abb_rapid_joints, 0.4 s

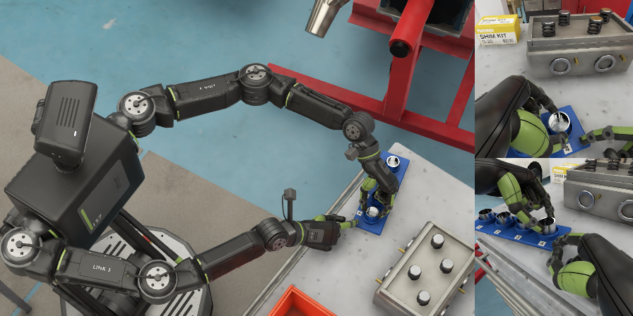R joints 80 -18 -88 44 -116 32 -111, 565 307 926, -10 64 -76, 97 24 8, 0, tips 33 78 95, 30 110 121, 6 40 64, -10 38 59, -22 38 54. L joints 81 55 -75 56 110 -52 9, 647 373 964, 6 -57 -82, -99 -11 0, 16, tips 15 -25 124, 16 -68 125, 7 -45 62, -10 -43 56, -22 -42 51. Torso joints 372. Camera 884 -449 2719, -31 38 -87, 84 55 -5
T_ROB_R: MoveAbsJ [79.7,-17.9,-88.1,43.8,-115.5,31.8,-110.7], vmax, fine, tool0;
T_ROB_R: g_MoveTo 0.0;
T_ROB_R: Set_thumb [32.9,78.4,94.7];
T_ROB_R: Set_index [29.8,109.6,121.2];
T_ROB_R: Set_middle [5.7,40.1,64.1];
T_ROB_R: Set_ring [-10.1,37.9,58.7];
T_ROB_R: Set_little [-21.8,37.6,54.0];
T_ROB_L: MoveAbsJ [80.7,54.7,-75.2,56.4,110.2,-52.0,9.4], vmax, fine, tool0;
T_ROB_L: g_MoveTo 16.2;
T_ROB_L: Set_thumb [15.1,-25.5,124.1];
T_ROB_L: Set_index [15.5,-68.3,125.1];
T_ROB_L: Set_middle [6.7,-45.0,62.3];
T_ROB_L: Set_ring [-10.2,-42.7,56.0];
T_ROB_L: Set_little [-21.8,-41.6,51.2];
Set_torso [372.1];

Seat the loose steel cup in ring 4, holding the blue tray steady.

T_ROB_R: MoveAbsJ [79.3,-18.1,-88.0,43.2,-114.6,31.9,-111.6], vmax, fine, tool0;
T_ROB_R: Set_thumb [32.9,78.3,94.7];
T_ROB_R: Set_index [27.8,109.6,121.2];
T_ROB_R: Set_middle [5.7,40.1,64.0];
T_ROB_R: Set_ring [-10.3,38.0,59.2];
T_ROB_R: Set_little [-21.9,37.4,55.0];
T_ROB_L: MoveAbsJ [79.5,54.4,-74.8,55.8,110.5,-51.2,8.5], vmax, fine, tool0;
T_ROB_L: g_MoveTo 0.9;
T_ROB_L: Set_thumb [17.1,-36.5,122.1];
T_ROB_L: Set_index [16.8,-57.6,122.5];
T_ROB_L: Set_middle [6.7,-45.1,62.2];
T_ROB_L: Set_ring [-10.7,-42.2,56.4];
T_ROB_L: Set_little [-21.0,-40.7,51.9];
